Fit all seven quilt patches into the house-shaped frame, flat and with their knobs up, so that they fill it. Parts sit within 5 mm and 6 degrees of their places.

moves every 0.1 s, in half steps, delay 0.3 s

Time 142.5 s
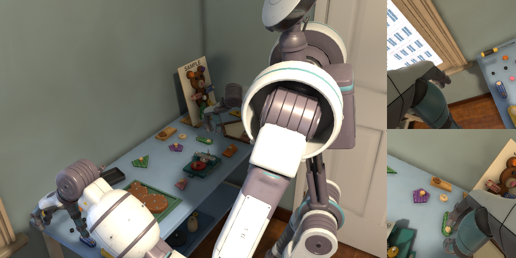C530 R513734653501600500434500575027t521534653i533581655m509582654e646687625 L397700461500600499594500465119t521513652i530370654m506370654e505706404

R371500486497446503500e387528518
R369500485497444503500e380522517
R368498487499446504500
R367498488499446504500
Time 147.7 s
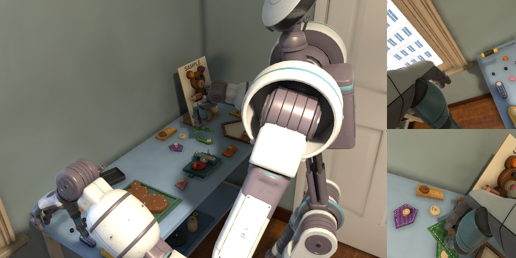C530 R505734670498600500456500590009t521542653i534570654m509573654e631696625 L397699461499600500594500465119t521513652i530370654m506370654e505706404

R609506579501564496500
R609508579500566497500e491516483
R606512577500566497500e485514489
R600520574498562496500e480514495
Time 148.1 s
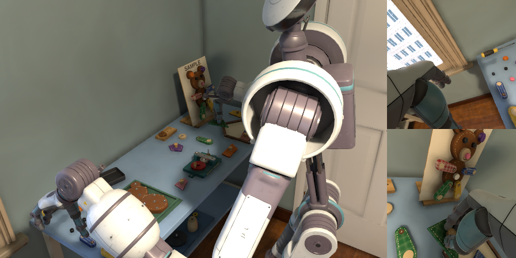C530 R528733685498600500500500600009t521542653i534570654m509573654e636699617 L397699461499600500594501465119t521513652i530370654m506370654e505706404

R581542559498552496500e476516491
R558562540500538497500e478516488
R528564520500520497500
R510556507500508497500
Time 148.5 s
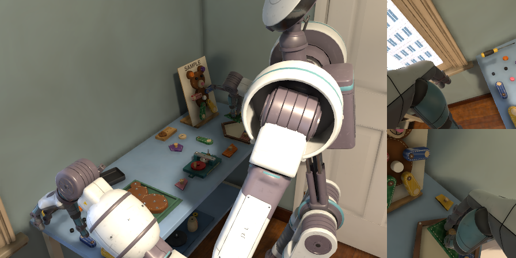C530 R549735701498600500543500590009t521542653i534570654m509573654e634702614 L397699461499600500594500465119t521513652i530370654m506370654e505706404

R501534499
hold
hold
hold
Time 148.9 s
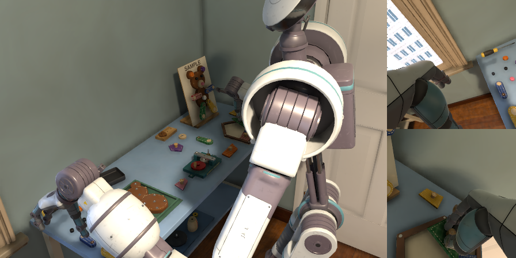C530 R557746706500600500559500581009t521542653i534570654m509573654e631705612 L397699461500600499594500465119t521513652i530370654m506370654e505706404

hold
R500502500
R500502500
R500502500
hold
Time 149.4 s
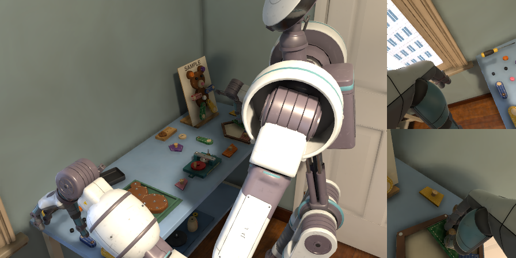C530 R557748706500600500559500581009t521542653i534570654m509573654e631706611 L397699461499600499594500465119t521513652i530370654m506370654e505706404

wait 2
R499502501497502497500
R496504504490506496500
R495506506487508496500
R496508504
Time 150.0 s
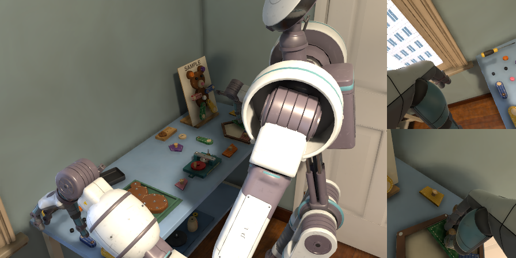C530 R557748706500600500559500581009t521542653i534570654m509573654e631706611 L397699461499600499594500465119t521513652i530370654m506370654e505706404

R499512501
R501510501
R503508503
R503504506
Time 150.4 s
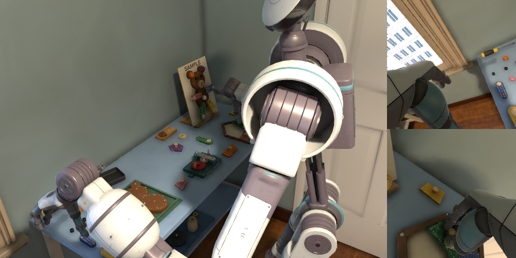C530 R556750707502600494562504578009t521542653i534570654m509573654e626706614 L397699461500600499594500465119t521513652i530370654m506370654e505706404

R503504506
R503500506
R504502504
R503502503
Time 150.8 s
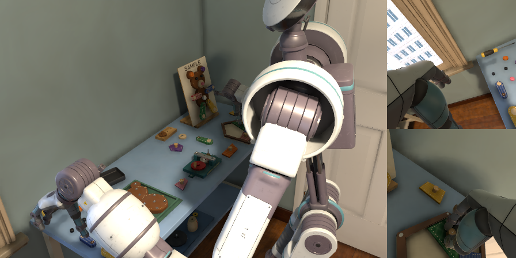C530 R557751707502600494562504578009t521542653i534570654m509573654e626706613 L397699461499600500594500465119t521513652i530370654m506370654e505706404

R500504500
hold
R500502500
hold
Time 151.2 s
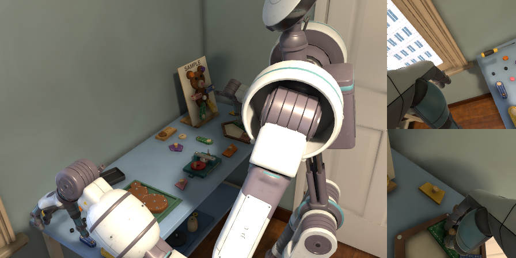C530 R557752708502600494562504578009t521542653i534570654m509573654e626706614 L397699461499600500594500465119t521513652i530370654m506370654e505706404

hold
Rt501505499i500498500m500498499
Rt500501500i500499500m500500501
Rt500499500i500501500m500501500
hold
Rt500499500i500502500m500501500
Rt500499500i500502500m500502500
R500500500t500495500i500507500m500506500
Rt500494500i500512500m500507500
Rt500496500i500512500m500505500
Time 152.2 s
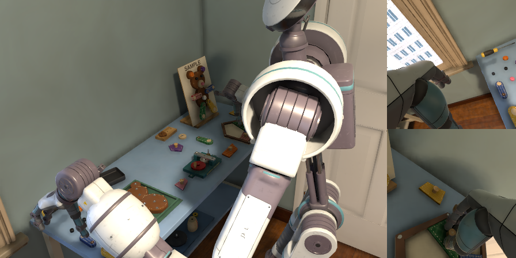C530 R557752708502600494562503578013t521539653i534571654m509574654e626706613 L397699461499600499594500465119t521513652i530370654m506370654e505706404

Rt500499500i500510500
R500486497
R500460494i500503501e509490511
R498432476501494501500i500498501
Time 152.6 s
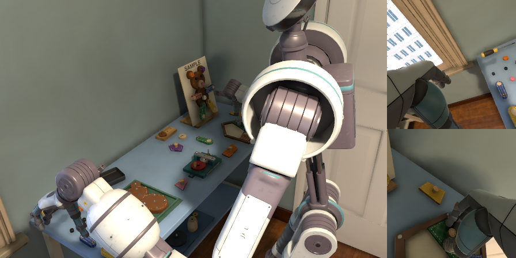C530 R557752708502600494562503578027t521534653i534582654m509581654e626706613 L397699461499600500594500465119t521513652i530370654m506370654e505706404

R495420446504484501500i500495501
R491432413506476503500i500495500
R487456387506472503500e562502454
R485480372504470501500e566502444
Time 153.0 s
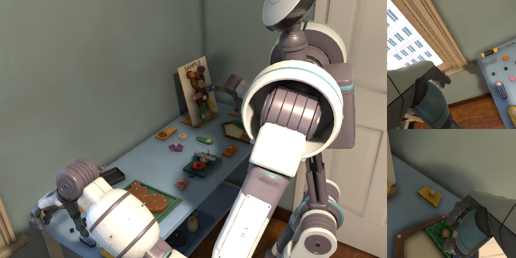C530 R557742705502600495560503580028t521534653i534585655m509581654e628704614 L397699461499600499594500465119t521513652i530370654m506370654e505706404

R485496366503470503500e564500440
R484502368501470501500e559498440
R485508366499470501500e556496446
R485512372499470501500e549492450
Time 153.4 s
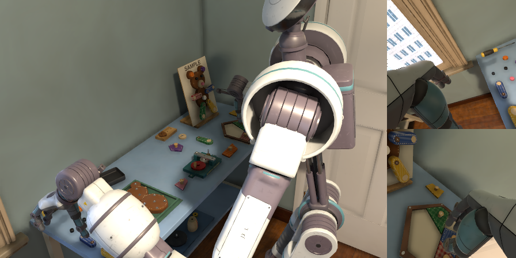C530 R554734682501600500543499590027t521534653i534581655m509581654e640704606 L397699461500600500594500465119t521513652i530370654m506370654e505706404

R486522380497472500500e545492454
R486526397499478501500e534492461
R490532420497484500500
R494528448497490500500
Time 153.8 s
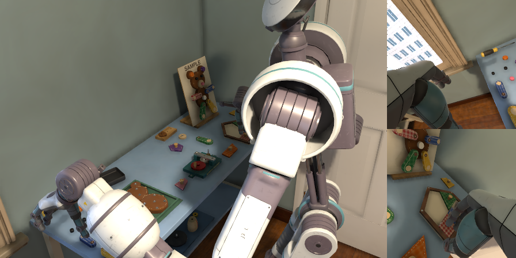C530 R551736656500600501523499597026t521534653i534581655m509581654e652703595 L397700461500600500594500465119t521513652i530370654m506370654e505706404

R495514476
hold
R500500500
hold
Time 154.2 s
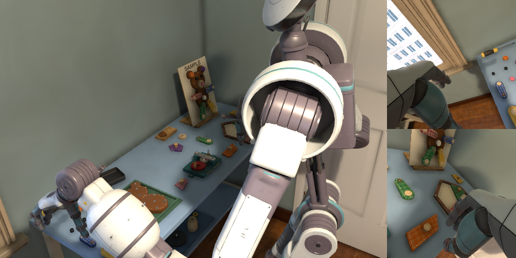C530 R549741641500600501513499599026t521534653i534581655m509581654e658703588 L397699461499600500594500465119t521513652i530370654m506370654e505706404

hold
hold
hold
hold
R474512511
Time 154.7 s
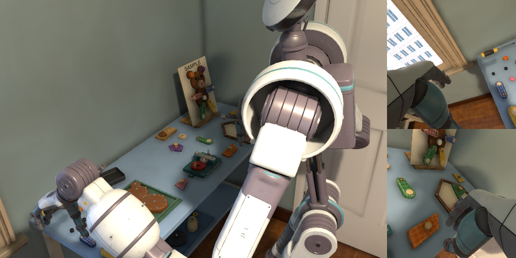C530 R549741641500600500513500599026t521534653i534581655m509581654e658703587 L397699461499600500594500465119t521513652i530370654m506370654e505706404

R447524522
R439540525e443528523
R450546519e457520517
R471544511
R487534505
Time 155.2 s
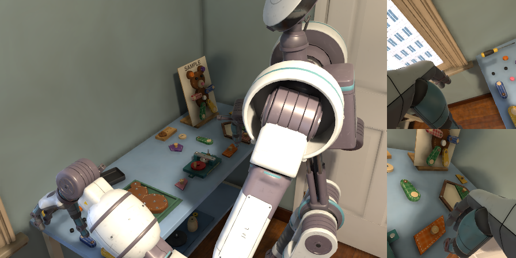C530 R543744644500600500513500599026t521534653i534581655m509581654e652705589 L397699461499600499594500465119t521513652i530370654m506370654e505706404

R497520500
hold
hold
hold
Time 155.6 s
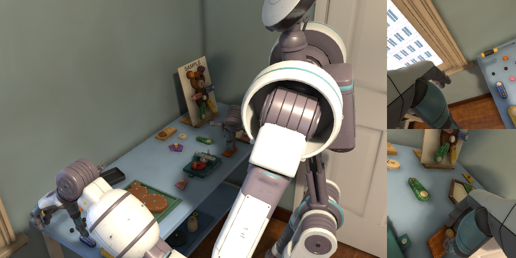C530 R537753646500600500513500599026t521534653i534581655m509581654e646709591 L397699461499600499594500465119t521513652i530370654m506370654e505706404

R500502500t500503500i500496500m500497500
Rt500505500i500495500m500495500
R500502500i500495500m500495500
Rt500505500i500494500m500495500
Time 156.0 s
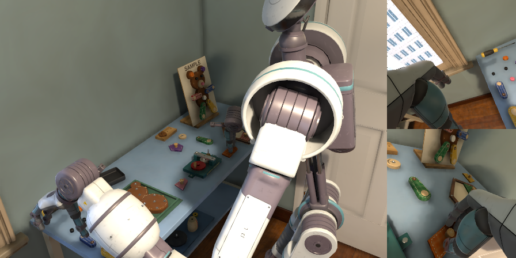C530 R537753646500600500513500599026t521535653i534581655m509581654e646709590 L397699461499600499594500465119t521513652i530370654m506370654e505706404

Rt500504500i500494500m500495500
Rt500505500i500494500m500495500
Rt500499500i500500499m500495500
R501496501t501503499i499497499m500499499
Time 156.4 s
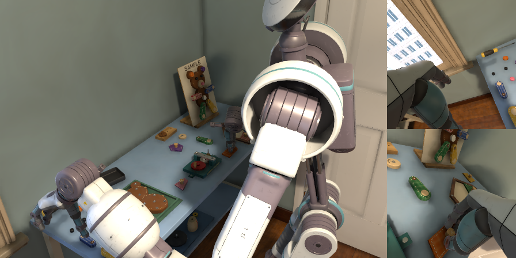C530 R537753646500600500513500599014t521540653i534574655m509575654e646709590 L397699461499600499594500465119t521513652i530370654m506370654e505706404

R502472504t501507498i499496499m500499499
R505444513t501511497i499494498m500499498e501490523
R508424538500496500500i499494498m500497498e507478542
R520422567500492500500e516466553
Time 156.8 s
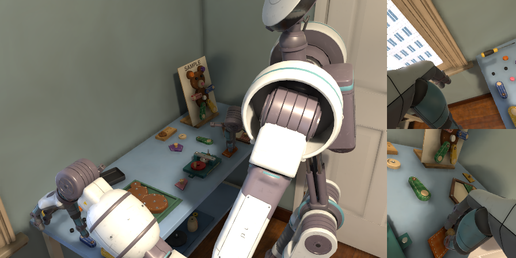C530 R537753646500600500513500599011t521540654i534573655m509572654e646709590 L397699461499600499594500465119t521513652i530370654m506370654e505706404

R528444597500488500500e523460554
R534472616500488500500e529456551
R534494625500488500500e526458546
R534504622500488500500e521462539
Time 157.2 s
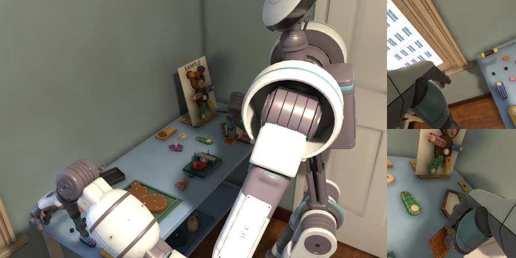C530 R540738655500600500509500600009t521542653i534572655m509572653e647705597 L397699461499600500594500465119t521513652i530370654m506370654e505706404

R528526602500490500500e515474525
R523544578503494500500e510486512
R513552542e504498498
R506550514
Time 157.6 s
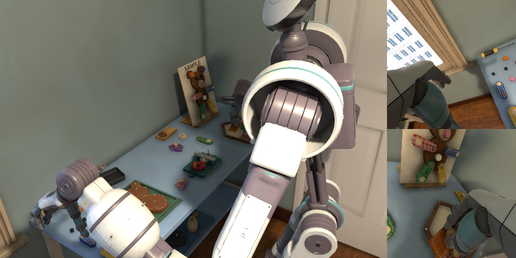C530 R547737680500600499501501600009t521542653i534572655m509572653e652696607 L397699461499600500594500465119t521513652i530370654m506370654e505706404

R500530500501500501500
hold
hold
R500502500
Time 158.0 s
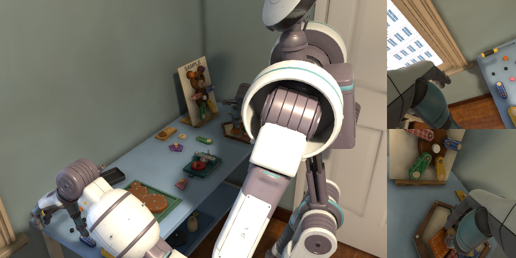C530 R549746688500600500499500600009t521542653i534572655m509572653e653695609 L397699461499600500594500465119t521513652i530370654m506370654e505706404

hold
R500506500497500503500
R501508501495502506500
R501510501495504506500
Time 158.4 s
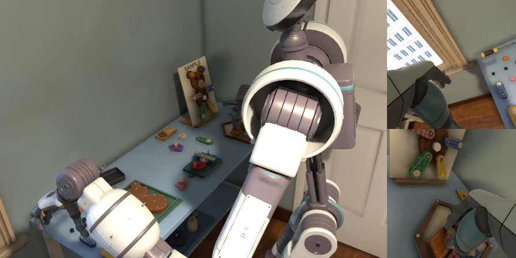C530 R549747688500600500499500600009t521542653i534572655m509572653e653696608 L397699461499600499594500465119t521513652i530370654m506370654e505706404

R501510501495504506500
R501512501t502510497i499494498
R501512501
R501510499
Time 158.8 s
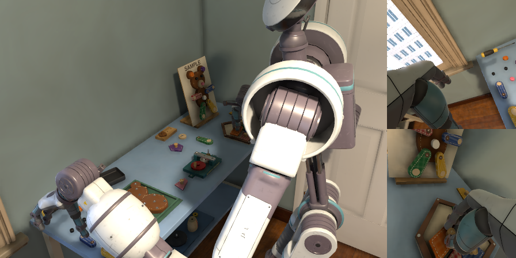C530 R549749688497600497500503600009t521542653i534572655m509572653e653696607 L397699461499600500594500465119t521513652i530370654m506370654e505706404

R503510497
R507508495
R508506494
R507502493
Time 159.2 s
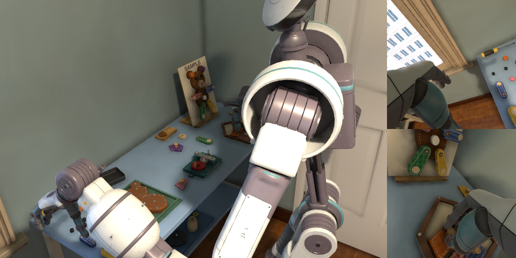C530 R549751688495600496501504600009t521543653i534572655m509572653e653697606 L397699461499600499594500465119t521513652i530370654m506370654e505706404

R507500493
R505502494
R503506497
hold
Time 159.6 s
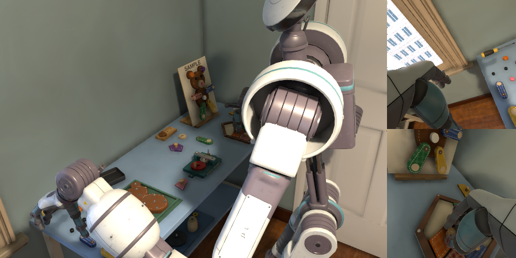C530 R550752687495600496501504600009t521543653i535572655m509572653e654697604 L397699461499600500594500465119t521513652i530370654m506370654e505706404

hold
R500500500500500500500
hold
hold
Rt503509498m499498500
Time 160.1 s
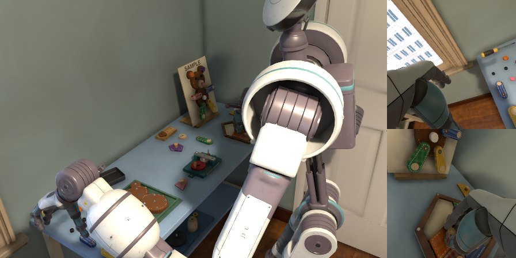C530 R551752686495600496501504600009t521543653i534572655m509572653e654697603 L397699461499600500594500465119t521513652i530370654m506370654e505706404

Rt502506499i499496499m500499500
R500504500t500501500i500499500
R500504500499500499500t500499500i500501500m501500500
Rm500501500
Rt500499500i500501500m500502500
Ri500502500
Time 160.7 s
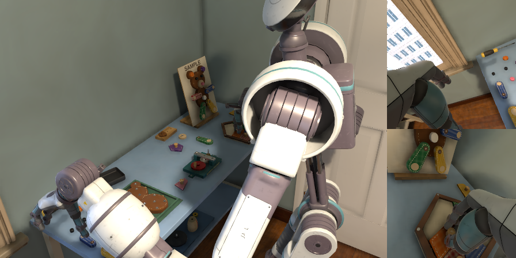C530 R551752686495600496501504600010t521542653i535572655m509572654e654697603 L397699461499600500594500465119t521513652i530370654m506370654e505706404

Rt500496500i500505500m500505500
Rt500493500i500510500m500509500
R500504500t501495500i500511500m500510501
Ri499510500m500508501
Rm500506501
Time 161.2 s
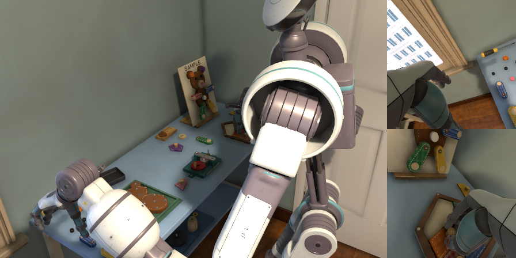C530 R551752686496600496501504600014t521540653i534574654m509574654e654697603 L397699461500600500594500465119t521513652i530370654m506370654e505706404

hold
R500496503i500501501m500504502
R503472506i500500501
R503442517i500497501
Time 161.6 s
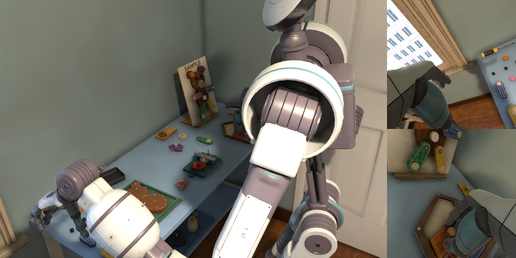C530 R551752686496600496501504600028t521535653i533585654m509582653e654697603 L397699461499600500594500465119t521513652i530370654m506370654e505706404

R509420541501502499500i500496500m500497500e501474540
R517424570504506496500m500496499e494468554
R524448601505508494500i500498499e485468560
R526474619504508496500i500499500e477474557
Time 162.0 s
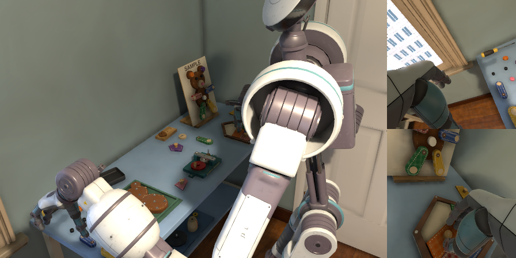C530 R551747687496600496501504600030t521534653i533585655m509586655e655696605 L397699461499600500594500465119t521513652i530370654m506370654e505706404

R529494628504508496500e472478553
R529504625503508497500e469480551
R529514619504508498500e468482546
R525520605503506500500
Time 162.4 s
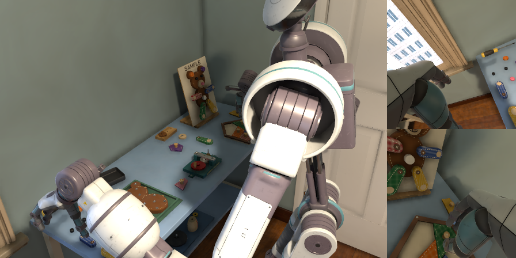C530 R556735706498600498506502600027t521534653i533582654m509582654e652690616 L397699461499600500594500465119t521513652i530370654m506370654e505706404

R520526584503504500500
R515524560503504500500
R508516532
hold
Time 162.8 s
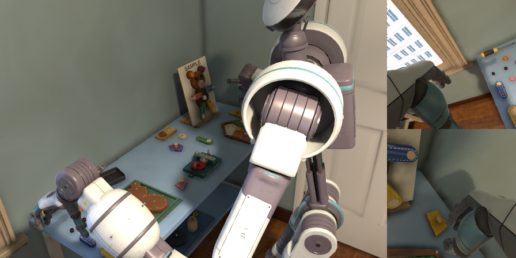C530 R561737730500600499511501599027t521534653i533582655m509582654e645686626 L397699461499600499594500465119t521513652i530370654m506370654e505706404

R500502500
hold
R493506502
R476520511
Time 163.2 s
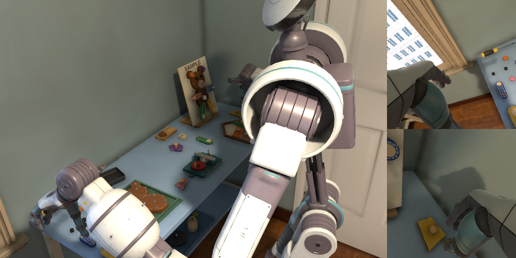C530 R563740738500600500513500599027t521534653i533582655m509582654e642686629 L397699461499600499594500465119t521513652i530370654m506370654e505706404

R461536518
R461548518
R472548512e468508508
R486542506
